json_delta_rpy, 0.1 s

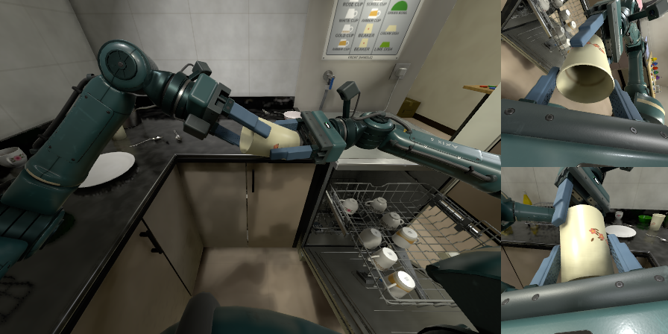R 391 -134 1070, 11 99 -3, 97 -10 23, 67. L 390 -93 1081, -19 -83 -53, -70 -26 66, 73. Base. Head -14 37. Camera 114 -21 1226, 78 -19 -60, -24 -97 0

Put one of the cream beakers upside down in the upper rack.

{"right": {"grip": 0.58}, "left": {"grip": 0.84}}
